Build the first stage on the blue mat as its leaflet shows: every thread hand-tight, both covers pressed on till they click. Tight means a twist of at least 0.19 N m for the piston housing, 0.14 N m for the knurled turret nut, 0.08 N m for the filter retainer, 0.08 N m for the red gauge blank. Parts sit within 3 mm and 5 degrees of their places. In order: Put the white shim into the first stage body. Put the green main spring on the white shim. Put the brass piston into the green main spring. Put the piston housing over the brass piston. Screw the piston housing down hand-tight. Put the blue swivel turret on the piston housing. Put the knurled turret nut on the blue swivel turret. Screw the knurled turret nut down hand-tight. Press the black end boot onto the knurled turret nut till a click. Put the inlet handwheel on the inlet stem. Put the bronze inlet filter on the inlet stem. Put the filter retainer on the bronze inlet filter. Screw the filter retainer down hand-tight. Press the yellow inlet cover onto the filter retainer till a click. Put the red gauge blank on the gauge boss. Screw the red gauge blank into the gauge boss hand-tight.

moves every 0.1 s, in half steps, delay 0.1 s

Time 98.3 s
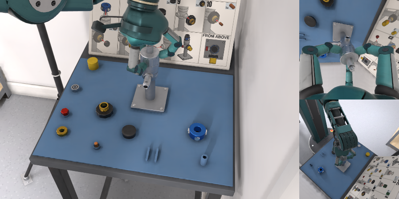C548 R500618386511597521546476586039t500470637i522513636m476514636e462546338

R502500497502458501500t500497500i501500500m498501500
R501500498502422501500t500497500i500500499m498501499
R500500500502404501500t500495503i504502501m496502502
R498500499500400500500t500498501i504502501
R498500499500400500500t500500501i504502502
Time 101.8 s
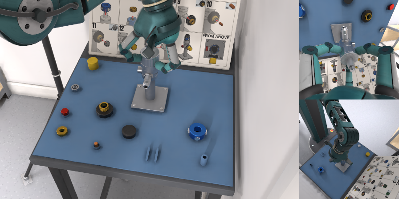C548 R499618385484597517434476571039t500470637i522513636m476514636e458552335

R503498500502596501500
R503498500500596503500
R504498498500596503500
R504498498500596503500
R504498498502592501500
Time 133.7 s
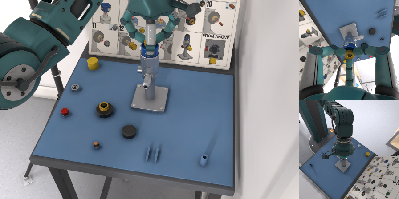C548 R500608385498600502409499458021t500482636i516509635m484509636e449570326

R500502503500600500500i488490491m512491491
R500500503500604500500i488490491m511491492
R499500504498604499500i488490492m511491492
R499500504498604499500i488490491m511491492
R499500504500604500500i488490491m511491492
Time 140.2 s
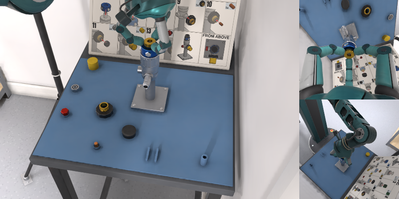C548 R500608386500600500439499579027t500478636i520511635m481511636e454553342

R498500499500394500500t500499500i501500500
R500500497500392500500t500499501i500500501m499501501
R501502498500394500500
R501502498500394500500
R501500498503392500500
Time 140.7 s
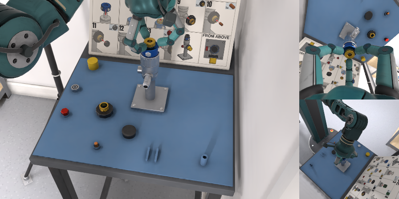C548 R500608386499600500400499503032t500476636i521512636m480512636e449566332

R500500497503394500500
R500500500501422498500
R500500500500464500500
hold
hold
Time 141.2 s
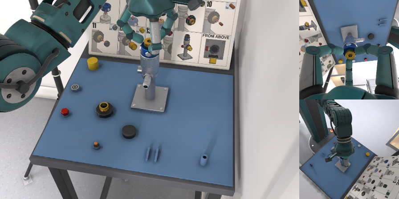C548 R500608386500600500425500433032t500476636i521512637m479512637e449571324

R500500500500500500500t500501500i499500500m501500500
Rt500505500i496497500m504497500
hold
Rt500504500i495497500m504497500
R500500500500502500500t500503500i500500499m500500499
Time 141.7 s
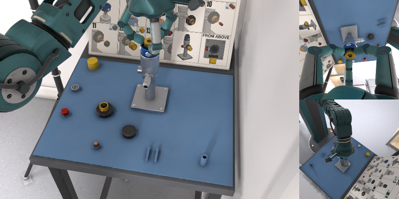C548 R500608386500600500425500433025t500480636i519511637m482510637e450571324

Rt500503500i500500499m500500499
R500500500500502500500t500504500
R500500500500510500500t500502498i494496497m506497497
R498500499500522500500t500505495i488493493m511494493
R498500499500554500500t500508493i485491490m515492490
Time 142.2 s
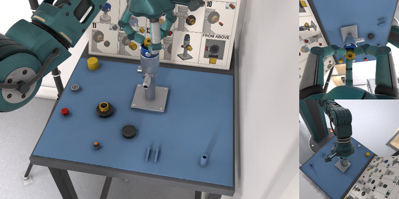C548 R501608386500600500423500436023t500483637i518511636m482510636e449571324

R497500500500584500500
R497498500500600500500t500507495m513493491
R499498502500604500500m513493492
R499498502498604499500t500507496
R498498503498602499500
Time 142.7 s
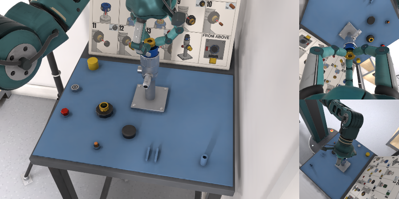C548 R501608385499600501401499513020t500484635i517510636m484509635e450564334

R498498503500602500500
R498498503500602500500
R498498503498596499500
R498498506497588500500
R498498506499564502500
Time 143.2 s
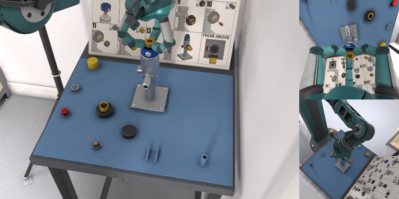C548 R501608385501600501450500587020t500483635i517510636m484509636e458545345

R499498504500532500500
hold
hold
Rt500505496i490494494m509495494
R498498506502498501500t500502499i497498499m503498499
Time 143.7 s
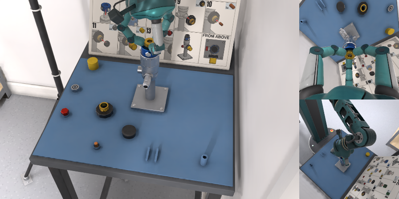C548 R500608385501600500470500595020t500483635i517510636m484509636e460541347

Rt500499500i501500500m499500500
R499500504500492500500t500499500
R499500504500462500500t500499499i501501499m499501499
R499500504500430500500t500498499i502501499m498501499
R499500502500410500500t500497500i503502500m497502500
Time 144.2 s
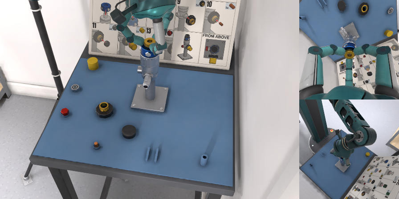C548 R500608385500600500459500591024t500480636i519511636m483510636e458545346

R499500502500400500500t500497499i502501500
R498502499500394500500
R500500497500394500500t500499500m499501500
R500500497500394500500t500499501
R501500498500394500500
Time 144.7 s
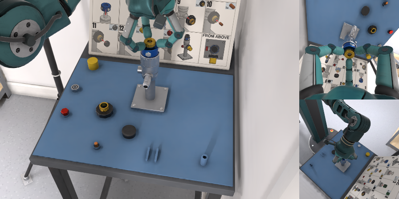C548 R500608386499600500403499522031t500477635i521512636m480511636e450563334

R501502498500394500500m499501501
R500502497500394500500
R501500498501420498500
R502498501503462500500
R500500500
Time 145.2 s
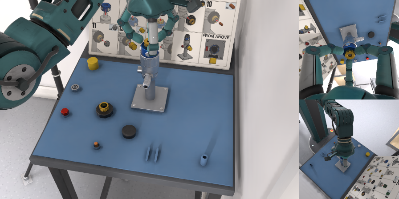C548 R500608386500600500423500436032t500476636i521512636m479512637e449571324

hold
hold
hold
Rt500503501i498499501m503498500
Rt500505501i496498501m504497500
R500500500500502500500t500505500i496498500m505497500
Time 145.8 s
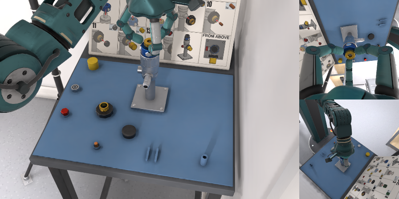C548 R500608386500600500426500433031t500476636i521512636m479512637e450571324

Rt500504500i495497500m505497500
Rt500504500i500500499m500500499
R500500500500502500500m500500499
R500502500500510500500t500501498i495497497m505497497
R500502500500522500500t500504496i489494494m511494494
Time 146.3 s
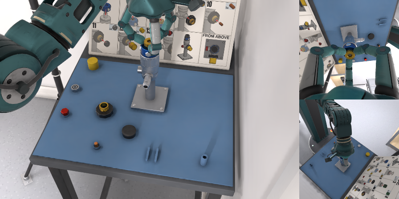C548 R500608386500600501424500435023t500483637i519511637m482510637e449571324

R498500499499554502500t500507493i485491490m515492490
R500498500499584502500t500508494m514492490
R499500502498600499500
R499498502498602499500
R499498502498602499500m513493491
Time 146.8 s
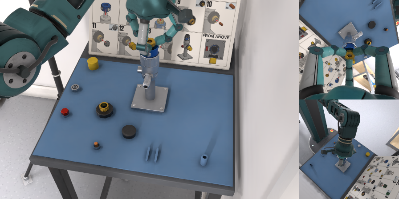C548 R500608385499600500401499485019t500483635i517510636m485509636e449568329

R500498503498602499500
R500498503498602499500
R499498504500602500500
R499498504500596500500
R499498504500588500500
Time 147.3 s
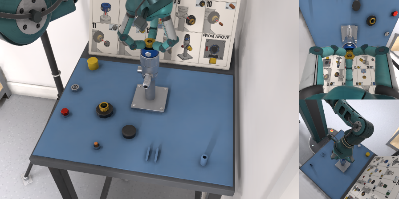C548 R500608385500600501430499572019t500483635i517510636m485509635e454554341

R500498503499564502500
R500498503499530502500
hold
hold
Rt500506497i491495495m509495495
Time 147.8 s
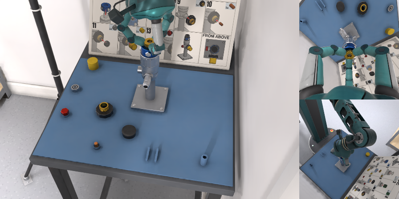C548 R500608385501600500470500595019t500482635i516510635m485509635e460540347

R499498504t500502499i497498499m503498499
R499498504502498501500t500499500i501500500m499500500
R499498504502492501500t500499499
R499500504502462501500t500498499i501501499m499501499
R499500502500430500500t500498499i501501499m498501499
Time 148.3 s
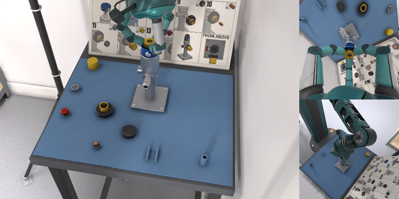C548 R500608385500600500465500594023t500480636i518511636m484509636e459541347

R497500500500410500500t500498499i503501499m497502500
R498500499500400500500
R498502499500394500500
R500502497500392500500i500500501m498501500
R501500498500394500500t500499501
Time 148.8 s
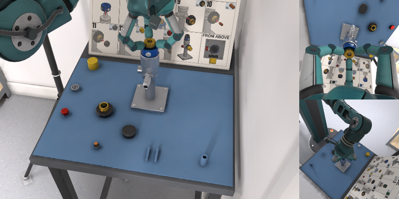C548 R500608386499600500405499532029t500477635i521512635m481511636e451560337

R501500498500394500500i500500501
R498502499500392500500t500499501
R500502497501394498500m499500501
R501500498501422498500
R503498500502464501500
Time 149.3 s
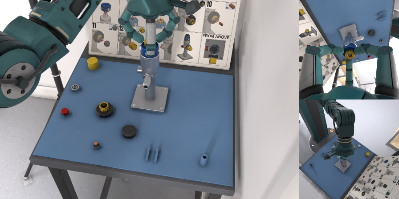C548 R500608386500600500423500436031t500476636i521512636m479512636e449571324

R500500500
R500502500500500500500
hold
R498500499500500500500m501500500
Rt500505500i496498500m504497500
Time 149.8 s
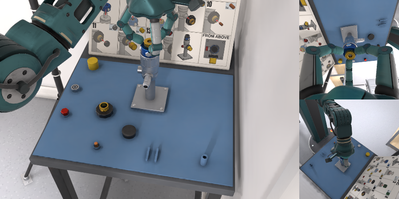C548 R500608386500600500425500433032t500476636i521512636m479512637e449571324

hold
Ri496497500m505497500
R500500500500502500500t500503501i498499500m505497500
Rt500503501i500500499m500500499
Rt500501500i500500499
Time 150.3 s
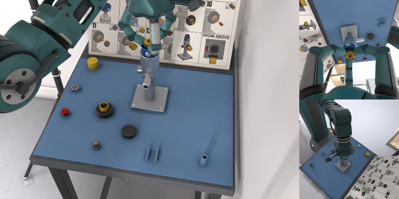C548 R500608385500600500425500434022t500481637i518510637m483510637e449571324

R502500501500506500500t500502497i493496496m507496496
R500500500500514500500t500506495i488493493m513493493
R500500500500540500500t500508494i485491490m516491490
R500500500500574500500i486492491
R500500503500596500500t500505497i491495495m510494494
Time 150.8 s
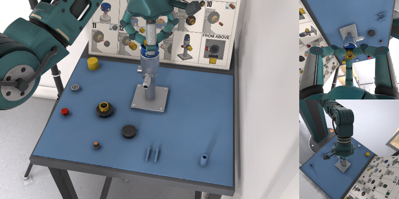C548 R500608385499600500408500460019t500483635i516509636m485509636e449570326

R500498503500602500500i490494494m511494493
R500498503500602500500t500507496i488493492m512493492
R500500503498602499500t500508494i486492490m514492490
R500500503497602500500i486492491
R500500503499602502500t500508495
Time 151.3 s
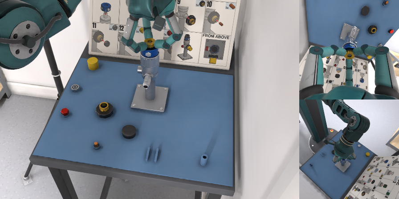C548 R500608385500600501409500542019t500483635i516510636m485509636e450562335

R500498503500598500500m513493491
R500498503500592500500
R499498504499576502500
R500498503499544502500
hold
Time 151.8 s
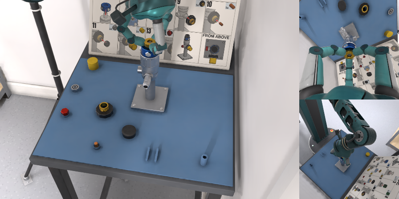C548 R500608385501600500467500594019t500482635i516509636m485509636e459543346

hold
Rt500507495i488493492m512493492
Rt500503498i494497497m506497497
Rt500499500i499500500m501500500
R499500504502492501500i501500500m499500500
R499500504502462501500t500499500i501501500m499501500
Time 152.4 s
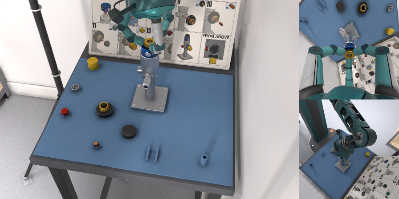C548 R500608385501600500469500595022t500481636i518510637m484509637e460540347

R498500503500430500500t500498499i501501499m498501499
R499502502500410500500t500497499i503502499m497502499
R497502500499398502500t500497499i503502499
R498500499500394500500m498501500
R500500497500394500500t500499500i501500500m497501500
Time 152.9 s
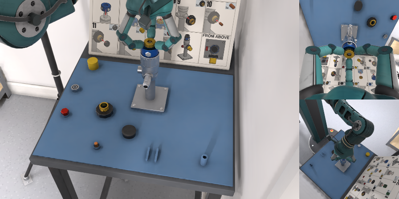C548 R500608386500600500409499541030t500476635i521512636m481511636e451560337

R501502496500394500500t500500501
R501502498500394500500t500500501
R500500500500392500500m499500501
R500500500502392501500
R501500498503422500500
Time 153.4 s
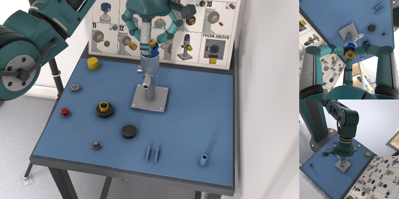C548 R500608386499600499416499446032t500476636i521512636m479512637e449570325

R501500498503464500500
hold
hold
hold
Rm501499500
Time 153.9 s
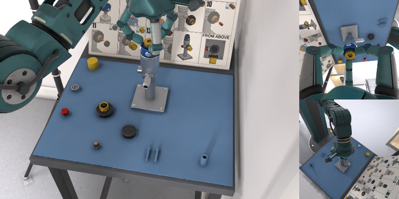C548 R500608386500600500426500433032t500476636i521512636m479512637e450571324

Rt500505501i496498501m505497500
hold
Rt500504500i496498500m500500499
R501502498498502499500t500504500i499500500m499500499
hold
R499500502500502500500t500499499i499499499m501499500
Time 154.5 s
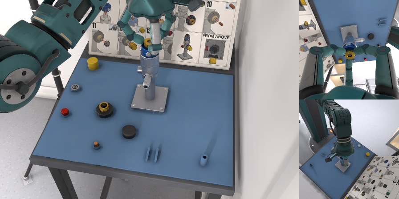C548 R500608385500600500425500434025t500481637i518511637m481511636e449571324

R499500502500510500500t500502497i493496496m507496497
R498500499500522500500t500506495i488493492m512493493
R498500499500552500500t500506496i490494493m509495494
R499500502500584500500i491495494
R499498502500600500500m508495495
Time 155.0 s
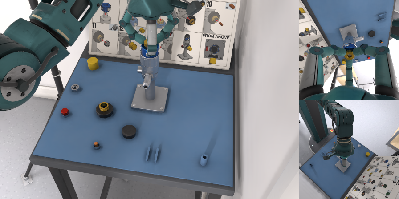C548 R500608385500600500413500450021t500483635i517510636m483510635e449571325

R499498502500602500500t500506496i489494493m509494494
R499498502498602499500t500507496i488493492m511494493
R498498503498602499500t500508495m511493492
R499498504500604500500
R499498504500602500500
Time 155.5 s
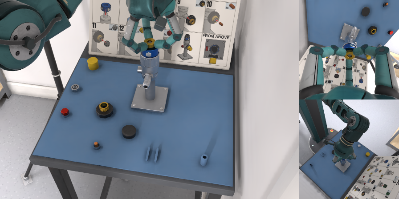C548 R500609385500600501413499549020t500483635i517510635m484509635e452558339

R499498504497596500500
R499498504499588502500
R499498504500564500500
R499498504500530500500
hold
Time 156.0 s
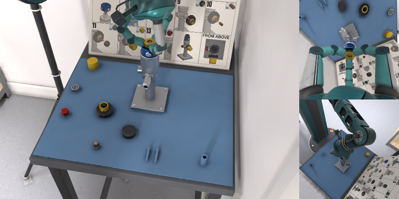C548 R500609385501600500469500595020t500483635i517510635m484509635e459541347

hold
Rt500505497i491494495m508495495
Rt500502499i497498499m502499499
Rt500499500i501500500m499500500
R501498506502492501500t500499500
R501500506502462501500t500498499i501501499m499501499
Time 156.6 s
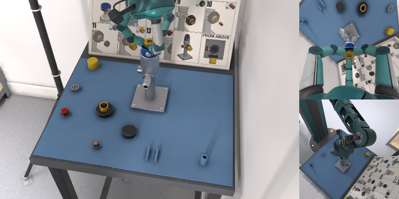C548 R500608385500600500469500595023t500481636i518510636m483510636e460541347

R499500504500430500500t500498499i502501499m498501499
R499500502500408500500t500498499i502501499m498501500
R498500499500398500500i502501500
R498502499500394500500
R500500497500394500500t500499500m499501500
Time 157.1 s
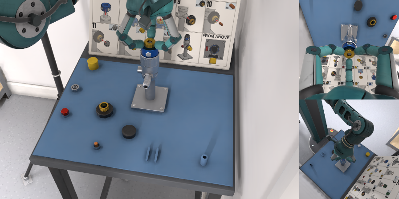C548 R500608386499600500409499541028t500478635i520512635m481511635e451560337

R500500497500394500500t500499501i500500501m499501501
R500502497501392498500t500498501m498501501
R501502498501394498500i500500501
R501500498500394500500t500499501
R500500500500422500500m499500501
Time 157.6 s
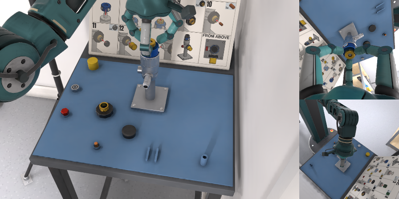C548 R500608386500600499416499446031t500476636i521512636m479512636e449571325

R500500500503464500500
R501500498502492501500
hold
Rt500501500
Rt500505500i496498500m504497500
Rt500505500
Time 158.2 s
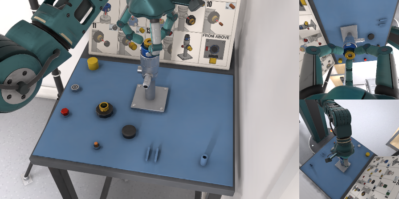C548 R500608386500600500425500433032t500476637i521512636m479512637e450571324

Rt500504500i496498500m504497500
Rt500504500i500500499m505497500
R499500502500502500500i501500500m500500499
Rt500499500i498499499m502499499
R500502500500506500500t500502497i492495496m507496495
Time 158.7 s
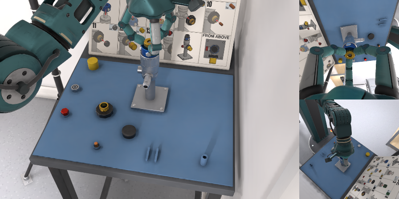C548 R500608386500600500425500434023t500482637i519511637m483510637e450571324

R500502500500514500500t500506495i487493492m512493492
R500500500498540499500t500504497i491495495m508495495
R499500502500574500500t500504497i491495494m509495494
R499500502500596500500t500505497i491495494m509495494
R499500502500602500500t500506496i489494493m511494493
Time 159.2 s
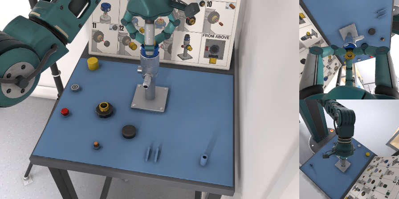C548 R500608385499600500408500460021t500482635i517510636m484509636e449570326

R500500503498602499500t500507496i488493493m512493493
R500500503498602499500t500508495i487492491m513493491
R500500503498602499500
R500500503499602502500
R500498503499600502500i487492492m512493492
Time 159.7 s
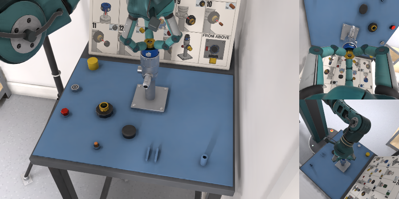C548 R500609385500600501414500551020t500482635i517510635m485509635e451559338

R500498503500592500500
R500498503500576500500
R500498503499544502500
hold
hold
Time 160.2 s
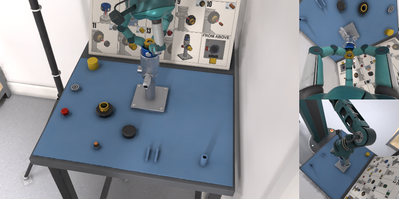C548 R500609385501600500469500595020t500482635i516509635m485509635e459541347

Ri489493493m510493493
Rt500504498i495497497m505497497
Rt500499500i499500500m501500500
R499500504500492500500t500499500i501500500m499500500
R499500504502462501500t500499500i501501500m499501500
R499500502502430501500t500499499i501501499m498501499
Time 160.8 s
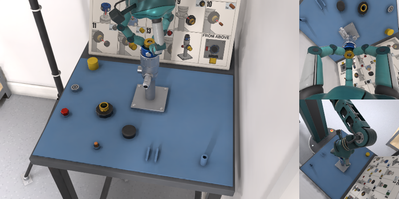C548 R500608386500600500464500593023t500479636i518510636m484509636e459540347

R497502500500410500500t500497499i502501499m497502499
R498502499500398500500i502501499m497502500
R498500499500394500500
R500500497500394500500m498501500
R500500497500392500500t500500501i500500501m498501501
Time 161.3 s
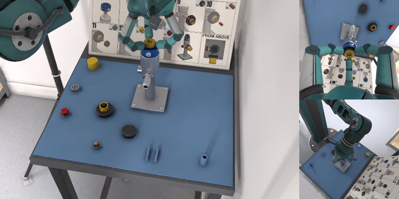C548 R500608386499600500405499532030t500476635i521512635m481511636e451560337

R501500498501394498500i500500501
R501502498501392498500t500500501
R501502498500394500500
R501500498500420500500
R501500498503464500500
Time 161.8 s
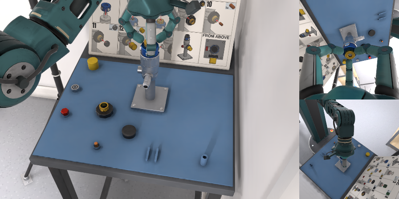C548 R500608386500600499420499440031t500476637i521512636m479512636e449571325

R500500500502492501500
hold
Rt500501500
Rt500505500i496498500m504498500
hold
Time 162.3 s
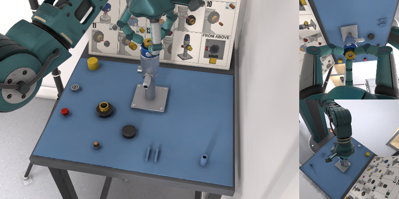C548 R500608386499600500425500433029t500478637i520512636m480512636e450571324

Rt500504500i496498500m504498500
R500500500500502500500t500504500i501500500m504497500
Rm500500499
R500502500t500499499i499499499m501499499
R500502500500506500500t500502497i492496496m506497496
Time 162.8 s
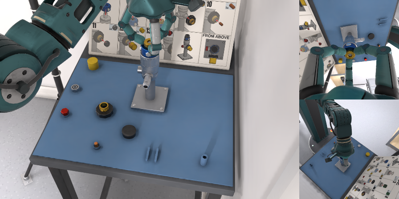C548 R500608386499600500425500434023t500483637i519511637m483510637e450571324

R500502500500514500500t500506496i487493493m512494493
R500500500500540500500t500508495i488493492m512493492
R500500500500574500500t500506497i490494494m510494494
R499500502498596499500t500505497i491495495
R499500502498602499500t500506496i490494494m511494493
